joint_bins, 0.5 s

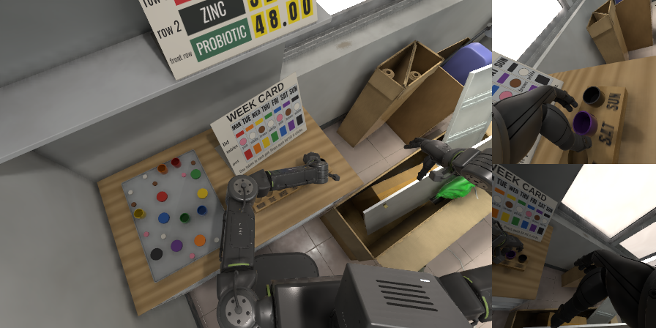R joints 157 81 -127 127 89 -81 45, 420 -315 372, 0 0 -100, 100 0 0, 81, tips 13 -10 103, 18 89 104, 3 90 105, -11 90 102, -24 88 86. L joints 76 3 -101 79 40 -65 80, 546 -108 61, 0 0 -100, -98 20 0, 54, tips 13 -6 105, 20 -72 106, 5 -72 105, -9 -35 49, -18 -33 45. Torso joints 731. Base. Camera 174 173 1009, 39 0 -92, -6 -100 -3

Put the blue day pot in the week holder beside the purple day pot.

128 128 128 128 127 128 128 255 128 128 128 128 128 128 128 128 128 128 128 128 128 128 128 134 183 120 195 117 123 142 183 127 128 128 128 128 128 128 128 128 128 128 130 129 128 131 129 128 128 128
